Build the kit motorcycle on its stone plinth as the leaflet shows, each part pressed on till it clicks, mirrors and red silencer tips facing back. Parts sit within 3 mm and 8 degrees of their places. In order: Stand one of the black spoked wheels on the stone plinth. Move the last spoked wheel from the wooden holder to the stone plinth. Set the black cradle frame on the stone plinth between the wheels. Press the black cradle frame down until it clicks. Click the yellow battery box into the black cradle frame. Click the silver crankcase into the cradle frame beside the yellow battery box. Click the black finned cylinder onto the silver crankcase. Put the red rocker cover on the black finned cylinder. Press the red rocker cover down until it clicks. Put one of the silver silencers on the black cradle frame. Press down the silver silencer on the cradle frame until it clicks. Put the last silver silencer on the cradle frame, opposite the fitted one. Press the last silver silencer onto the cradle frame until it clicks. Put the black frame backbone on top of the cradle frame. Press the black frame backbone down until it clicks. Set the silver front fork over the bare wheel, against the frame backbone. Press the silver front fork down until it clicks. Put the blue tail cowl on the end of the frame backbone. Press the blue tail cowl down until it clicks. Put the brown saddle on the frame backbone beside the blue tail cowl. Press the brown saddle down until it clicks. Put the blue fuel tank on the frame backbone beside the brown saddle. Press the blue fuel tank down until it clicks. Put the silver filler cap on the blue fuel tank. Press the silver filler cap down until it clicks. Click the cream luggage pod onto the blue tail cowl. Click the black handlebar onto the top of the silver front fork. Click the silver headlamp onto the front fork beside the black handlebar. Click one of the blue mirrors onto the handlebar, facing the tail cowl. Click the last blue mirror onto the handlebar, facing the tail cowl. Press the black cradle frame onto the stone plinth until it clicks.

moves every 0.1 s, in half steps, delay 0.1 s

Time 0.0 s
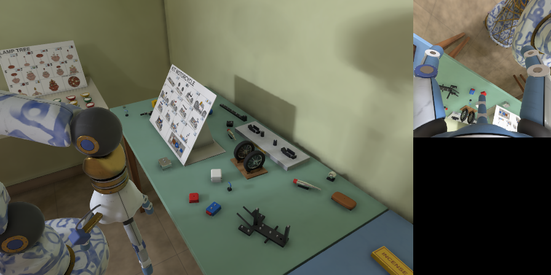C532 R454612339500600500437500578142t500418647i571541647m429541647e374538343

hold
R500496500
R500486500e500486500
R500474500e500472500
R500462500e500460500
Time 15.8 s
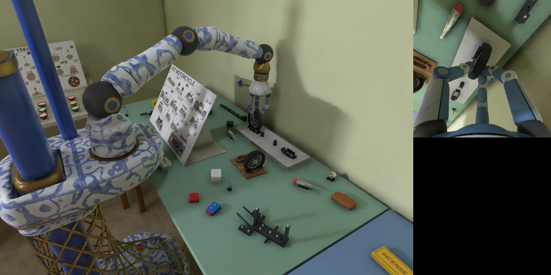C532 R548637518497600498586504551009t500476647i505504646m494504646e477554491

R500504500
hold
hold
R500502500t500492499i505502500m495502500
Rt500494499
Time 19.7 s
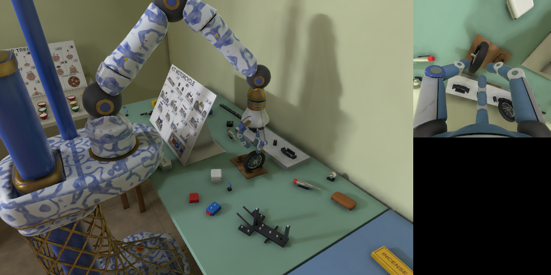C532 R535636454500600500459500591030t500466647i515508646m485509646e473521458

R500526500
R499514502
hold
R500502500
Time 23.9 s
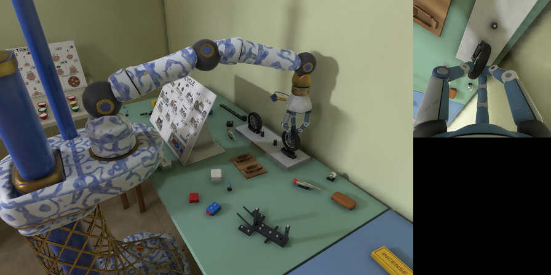C532 R575633472501600500587500548009t500476646i506504645m495504646e495559465

R500514500
R497514501500498500500
R497514501
R500512500
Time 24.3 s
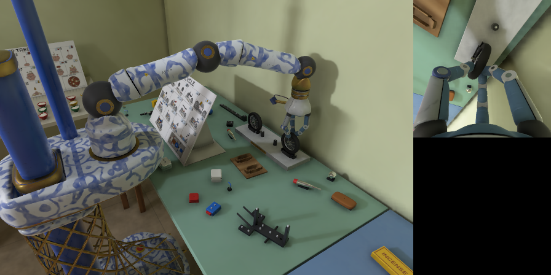C532 R575635472500600500587500550009t500476646i506504645m495504646e495560465

R501512498
R500510500
R500508500
R500504500
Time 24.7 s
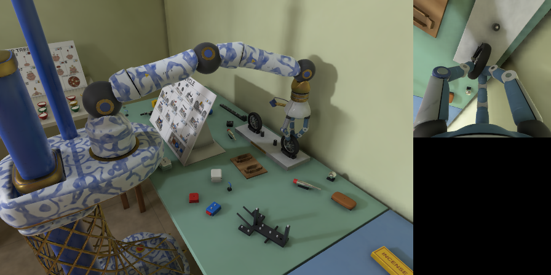C532 R575638472500600500587500550009t500476646i506504645m495504646e495561465

Rt499518492m517489487
R500502500
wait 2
Rt500492500i504502500m496502500
Rt500493499
Rt500495498m496503500
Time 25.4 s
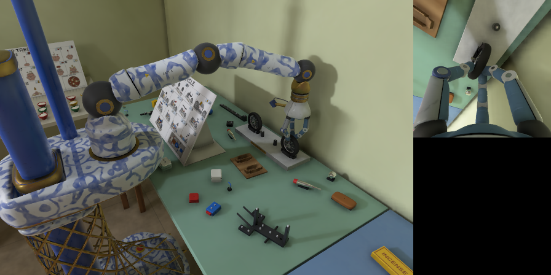C532 R575638472500600500587500550013t500473646i506505645m493505646e495561465

Rt500493499i504503500m496503500
Rt500495501i506503501m495503501
Rt500497502m495502501
hold
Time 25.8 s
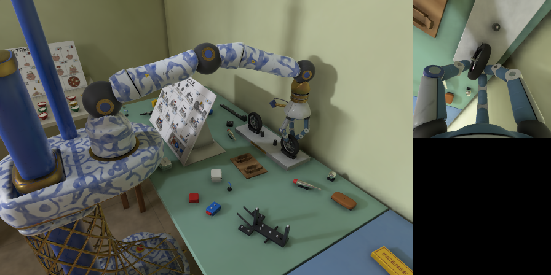C532 R575638472500600500587500550026t500466646i512508645m488508646e495561465

hold
hold
Rm499500500 E500502
E499519
E497548
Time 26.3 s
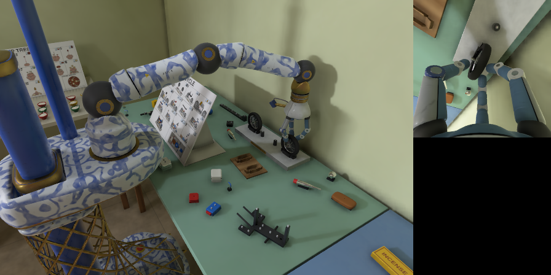C532 R575638472500600500587500550029t500466647i514509646m485509647e495561465

E496578
E495593
E495585
E497557
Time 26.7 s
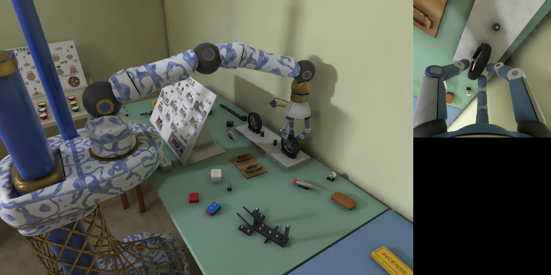C532 R575638472500600500587500550029t500466647i514509646m485509647e495561465

hold
hold
hold
hold
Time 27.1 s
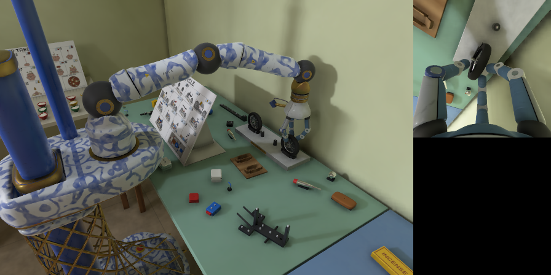C532 R575638472500600500587500550029t500466647i514509646m485509647e495561465

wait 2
R500492500t500503500i503501501m498501500
R499484497t500509500
R492478485500498500500t500512500m498501500
R481476469500496500500t500504500i500500499m500500499
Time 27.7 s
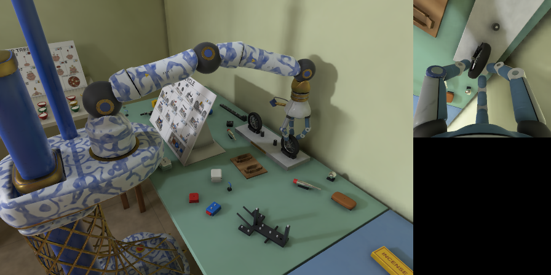C532 R575637472500600500587500550029t500469647i516509647m484509647e495561465

R466478442500492500500t500503498i494496497m506496497
R451486417499490502500t500502500i501500500m499500500
R436496392498488504500t500504499i495492497m503498499e471428486
R425502378498486504500t500509497i488480492m508495496e474434476
